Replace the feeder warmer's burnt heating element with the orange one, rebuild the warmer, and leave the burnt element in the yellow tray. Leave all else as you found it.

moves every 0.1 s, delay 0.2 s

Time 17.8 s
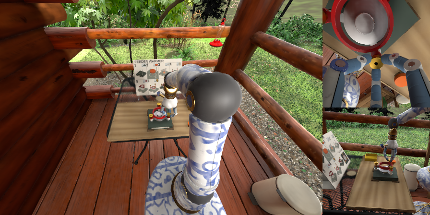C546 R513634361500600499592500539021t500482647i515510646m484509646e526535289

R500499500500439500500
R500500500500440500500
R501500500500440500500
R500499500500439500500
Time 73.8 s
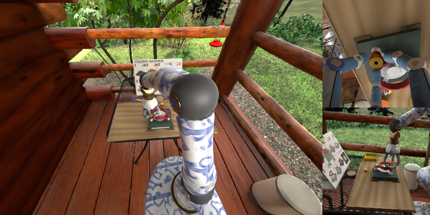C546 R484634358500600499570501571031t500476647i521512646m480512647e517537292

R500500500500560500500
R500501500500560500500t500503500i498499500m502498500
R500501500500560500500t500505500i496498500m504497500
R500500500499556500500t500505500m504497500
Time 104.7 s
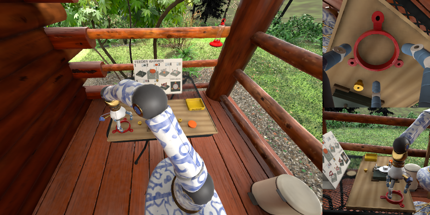C546 R438646352501600501486499599095t500446647i548528647m451528647e493552303

R547485507499489499500t500503500i490494500m510494500
R550492507500489499500t500504500i489494500m510494500
R551497506500488499500t500510500i489494500m511494500
R551499506500488499500t500512500i489494500m511494500
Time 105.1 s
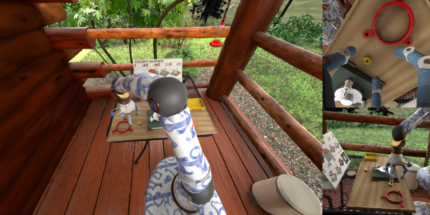C546 R455637355500600501470499596072t500452647i537521647m463521647e505544299

R548499507499490499500t500512500i489494500m511494500
R543499506499491499500t500513500i494496500m509495500
R532500504500493499500t500513500i495497500m505497500
R521500503500495499500t500502499i497498499m503498499
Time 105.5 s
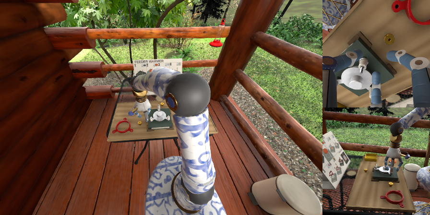C546 R478636358500600500454500589042t500467647i523514647m477514647e517538295

R510500502t500505498i490495497m508495497
Rt500502499i499499499m501499499
Rt500507499i495497498m505497498
Rt500509498i493496497m508496497
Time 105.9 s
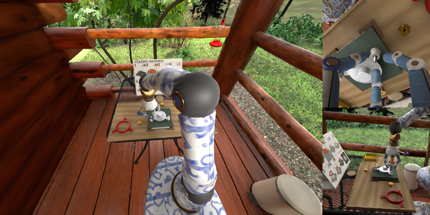C546 R484636359501600500450500586027t500475646i517510645m483510645e519538294

R500501500t500499501i502501501m498501501
R500507499t500501500i499499500m501499500
R500513498t500496502i506504503m494504503
R500515499
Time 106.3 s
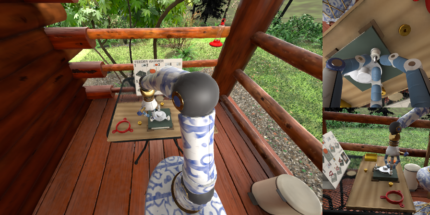C546 R484637359501600500450500586021t500479645i515509644m485509644e519538294

R500512500t500501501i500500502m500500502
R501507500t500504500i497498500m503498500
R501503500t500505500i496497500m504497500
Rt500505500i495497500m505497500
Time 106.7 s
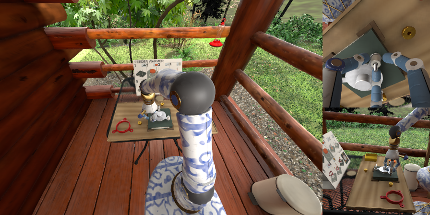C546 R484642358501600500450500586027t500478647i518511647m482511647e518539296

Rt500505500i496498500
Rt500502499i496498498m504498498
Rt500506498i492496496m508495496
R500498500t500508496i489493494m511493494
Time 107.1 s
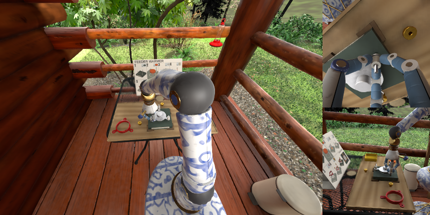C546 R484643358501600500450500586016t500484647i514508647m486508647e518539297

R500489500i490494495m510494495
R500480499t500508496
R500474499
R499471500
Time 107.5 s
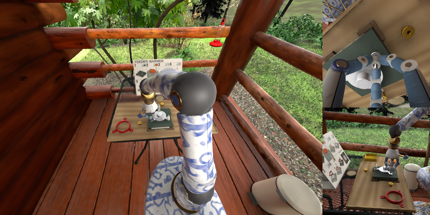C546 R484640358501600500450500586012t500485646i512507646m488507646e518539296

R495473503i491494495
R488479509
R476491519
R467505526
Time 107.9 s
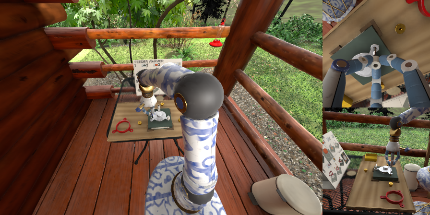C546 R482628359501600501450500586012t500485646i512507646m488507646e520537292

R466522527
R470535523
R480545516
R488549510
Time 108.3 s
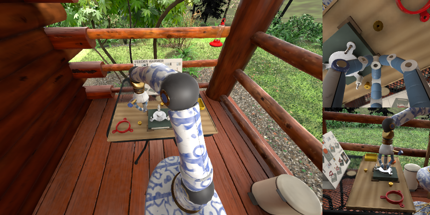C546 R469633369501600500450501586012t500485646i512507646m488507646e512543303

R495542504
R499531501
R501519500
R501510501
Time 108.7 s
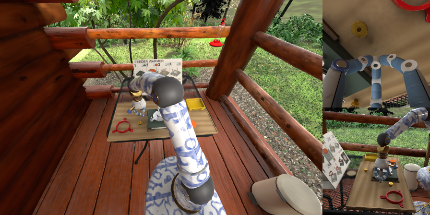C546 R465653373501600500450501586012t500485646i512507646m488507646e505552313

hold
R500501500i492493495m508493495
hold
hold
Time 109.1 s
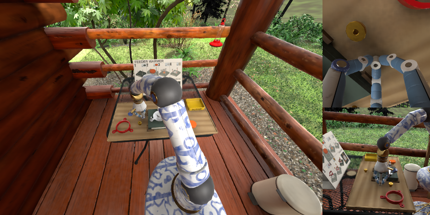C546 R465655373501600500450500586012t500485646i512507646m488507646e505553314

hold
R500501500
hold
hold
Rt500506498i494495497m506495497
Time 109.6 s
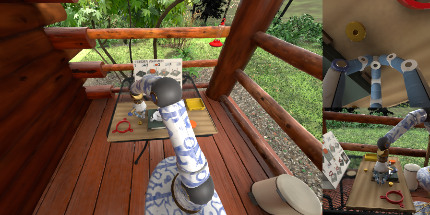C546 R465655373501600500450500586012t500485646i512506646m488507646e505553314

Rt500502499i498498499m502498499
Rt500499500i501500500m499500500
Rt500499500i501501500m499501500
Rt500498500i502501500m498501500
Rt500498500i502501500m498501500
Rt500496500i503502500m497502500
Rt500497500i503502500m496502500
Ri503502500
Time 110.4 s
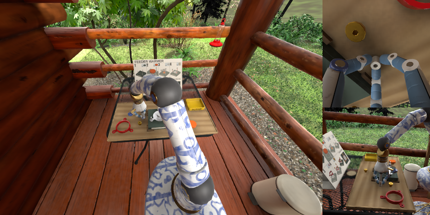C546 R465656373501600500450500586017t500482646i514508646m486508646e505553314

Rt500499500
R500498500m498501500
R500491500
R501481500t500498500i502502500m498501500
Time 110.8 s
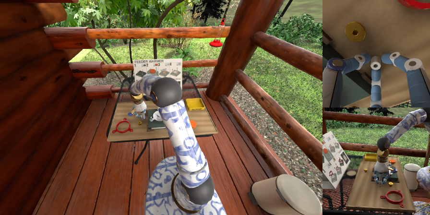C546 R465656373501600500450500586024t500479646i517510646m483510646e505553314

R505470501500498500500
R510462503500496500500
R522464507500495500500
R533471512500495500500
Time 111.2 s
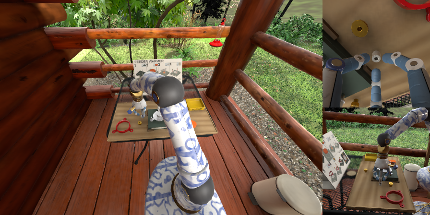C546 R466648373501600501449500586028t500478646i519511646m481511646e507550312

R541480516500494500500
R545488517499494499500
R544496516499495499500
R540500514500495500500
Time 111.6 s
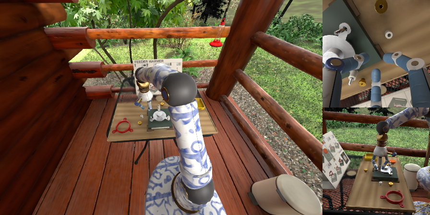C546 R478635378500600501442499582029t500477646i520512646m480511646e514546309

R529504510500496500500
R518506507500498499500
R508505504500499499500
hold
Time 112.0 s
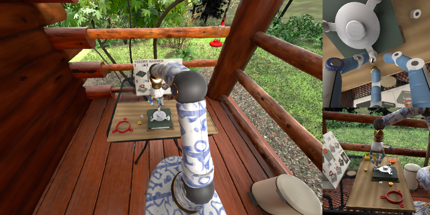C546 R494635384500600500436500577029t500477646i520512646m480511646e520546311

hold
hold
R499507500
R498513500
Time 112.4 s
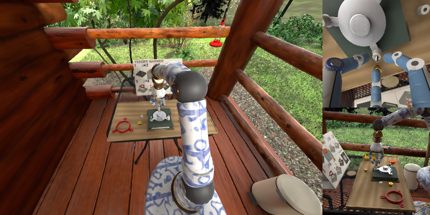C546 R496636385501600500436500577029t500477646i520512646m480511646e521546312

R499515500
R500513499t500502500i499499500m502499500
R500508500t500504500i497498500m504498500
R500503500
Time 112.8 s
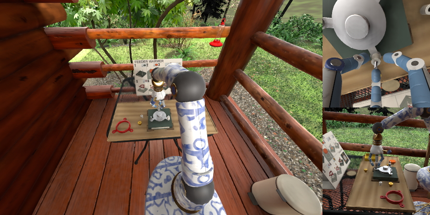C546 R496641385501600500436500577029t500477646i520512646m480511646e520547313

Rt500504500i497498500m504498500
R500500500t500504500i497498500m504498500
Rt500504500i497498500
Rt500503500i497498500
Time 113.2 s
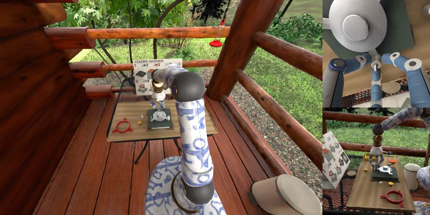C546 R496643385501600500436500577021t500482646i517510646m484509646e520548314

Rt500501499i499499499m501499499
Rt500504498i495497497m505497497
Rt500507496i492495495m509495495
Ri491495495m509494495
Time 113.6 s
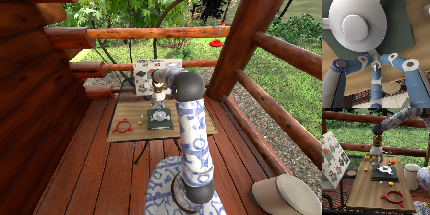C546 R496643385501600500436500577016t500484646i514508646m487508646e520548314

Rt500507497i492495496
hold
hold
R500491500i493496497
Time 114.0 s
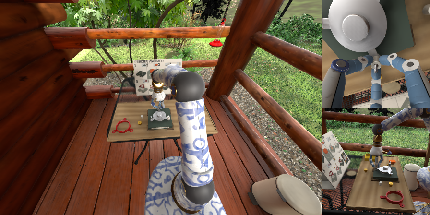C546 R496643385501600500436500577013t500485645i513507645m488507645e520548314

R500481500
R500474499
R500472500
R498473504
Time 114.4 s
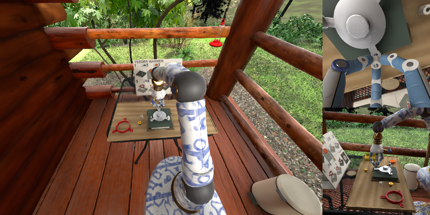C546 R496638385501600500436500577013t500485646i513507645m488507645e520547313

R495478510
R488490522
R483504533
R483523534
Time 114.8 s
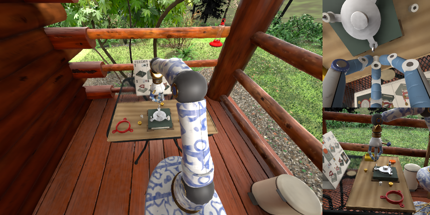C546 R494627388501600500436500577013t500485646i513507645m488507645e520546312

R487537528
R491546520
R494548512
R497541505
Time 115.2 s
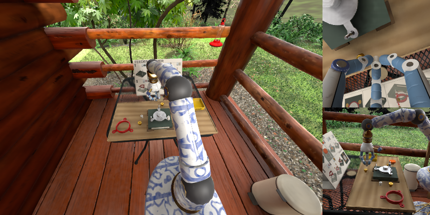C546 R488638401501600499436501577013t500485646i513507645m488507645e515558324

R499530501
R501518500
R501510500
hold
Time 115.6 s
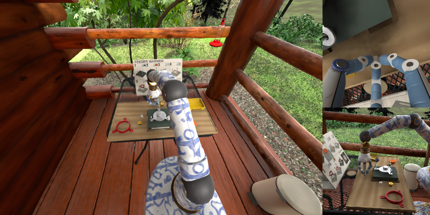C546 R487654403501600500436501577013t500485646i513507645m488507645e513565330

hold
hold
R500501500
hold
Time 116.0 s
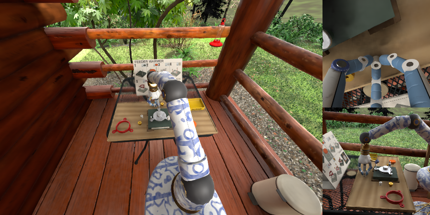C546 R487655403501600500436500577013t500485646i513507645m488507645e513566331

hold
Rt500505498i494497497m506496497
Rt500502499i498499499m502499499
R500501500t500499500i501500500m499500500
Rt500499500i501501500m499501500
Rt500498500i502501500m498501500
Rt500497500i502501500m498501500
Ri502501500m498501500
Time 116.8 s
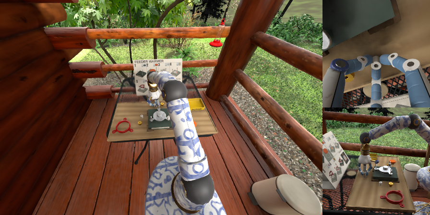C546 R487656403501600500436500577016t500484646i514508645m487508645e513566331

Rt500497500m497501500
R500498500i502501501m497502501
R500489500t500498501i502501501
R500478499t500497501i503502501m497502501
R503464495
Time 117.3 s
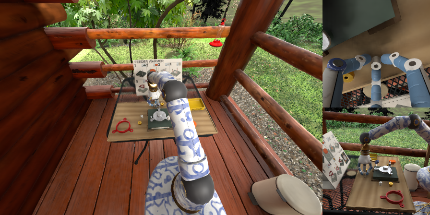C546 R487656403501600500436500577022t500480646i516509645m484509646e513566331

R506456489t500498500i502502500m498501500
R513458477
R520466466
R526478458m499500500
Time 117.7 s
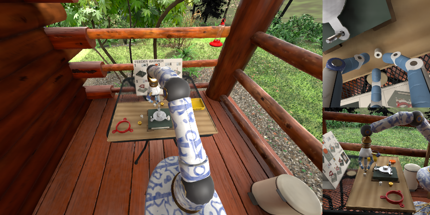C546 R488642401501600501436500576028t500478647i519511646m481511646e515559326

R529488454
R530495452
R530499452
R528504454
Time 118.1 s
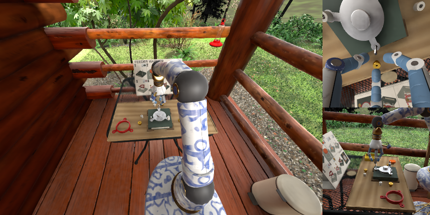C546 R498632384500600501436499576029t500477646i519512646m480511646e522544309

R526507459
R518511471
R510514484
R504510494
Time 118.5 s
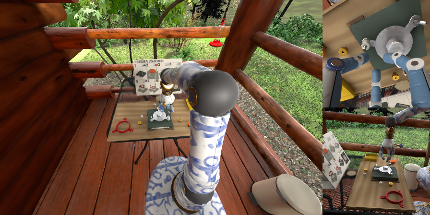C546 R510632365500600501436499576030t500477646i519512646m480511646e528536292

hold
hold
R500500500
R500502500
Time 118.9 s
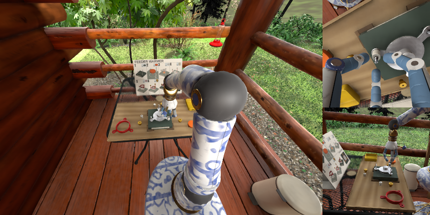C546 R513636361500600500436500577030t500477646i519512646m480511646e528535290

R500507500
R499512500
R499514500
R500513500t500503500i499499500m502499500
R500508500t500505500i497498500m504498500
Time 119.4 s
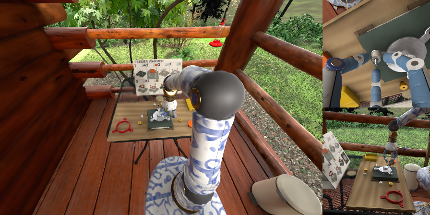C546 R513639361501600500436500577030t500477646i519512646m480511646e528536292

R500503500
Rt500505500i497498500m504498500
Rt500504500i497498500m504498500
Ri497498500m504498500
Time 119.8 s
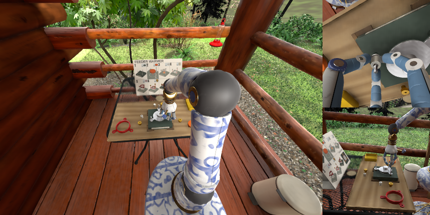C546 R513643361501600500436500577023t500481646i518510646m483510646e528536293

Rt500502500i496498500
Rt500502499i498499499m502499499
Rt500505497i495497497m506497496
Rt500507496i493496495m508495495
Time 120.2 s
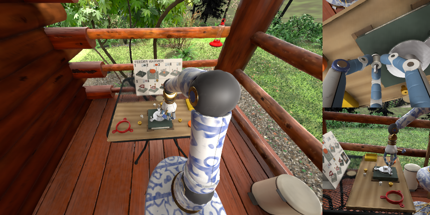C546 R513643361501600500436500577016t500485647i514508646m486508647e528536293

Ri493496496
R500500500t500507497m508495496
Ri493496497
hold
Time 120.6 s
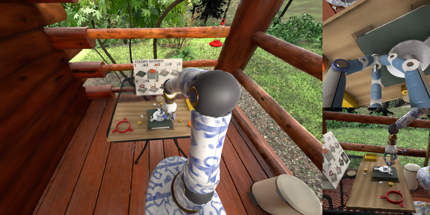C546 R513643361501600500436500577013t500486646i513508645m488507645e528536293

R500498500t500507497
R500490500i492495496m509494495
R500481500
R500474500
R501472500
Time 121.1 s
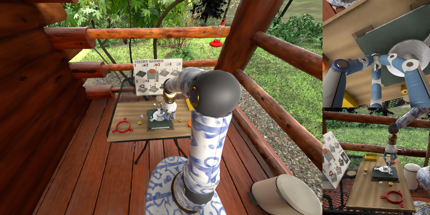C546 R513641361501600500436500577013t500486646i513507645m488507645e528536292

R504476503
R510484508
R521495519
R531505528
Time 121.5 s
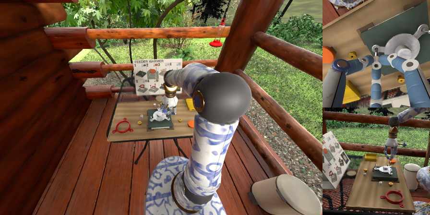C546 R513630361500600501436500576013t500486646i513507645m488507645e529535288

R534518531
R532528529
R526539523
R518546516
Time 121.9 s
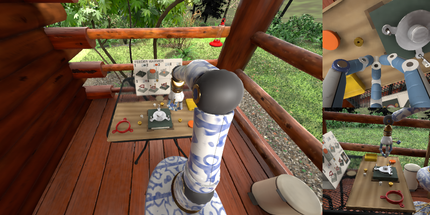C546 R524632372500600500436500576013t500486646i513507645m488507645e531538297

R508542508
R503532502
R500520500
R500511500
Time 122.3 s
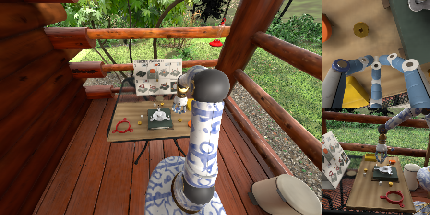C546 R532650379500600499436501577013t500486646i513507645m488507645e533544309

hold
hold
Rt500508497i492497496m508494496
hold
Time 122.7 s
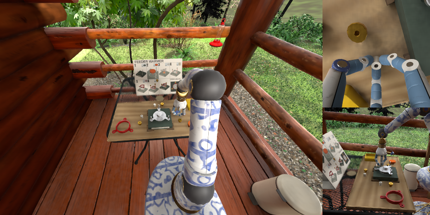C546 R533655379500600500436500577013t500486646i513507645m488507645e533546312

hold
R500501500
R500502500
hold
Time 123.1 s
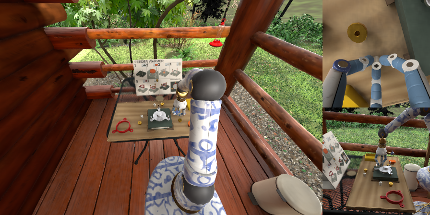C546 R533655379500600500436500577013t500487646i512508645m487507646e533545312

hold
R500500500
hold
hold
hold
R500500500
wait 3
Rt500505498i495497498m507495497
Rt500501499i498499499m502499499
Rt500499500i501500500m499500500
Rt500499500i501501500m499501500
Rt500498500i502501500m498501500
Rt500498500i502501500m498501500
Rt500496500i503502500m497502500
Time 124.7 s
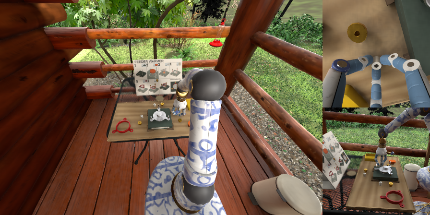C546 R533655379500600500436500577017t500484646i514509646m485509646e533545312

Rt500495500
Rm498501500
Ri502500501m498501500
R500498500
R500490500
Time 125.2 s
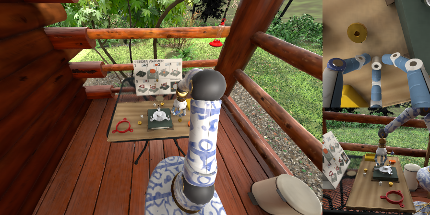C546 R533655379500600500436500577024t500480646i517511646m483510646e533545312

R499480499500501500500t500496500i504502500m496502500
R494467498500507500500t500490500i508505500m492505500
R487460496500514500500t500488500i510506500m490505500
R474464492500518500500
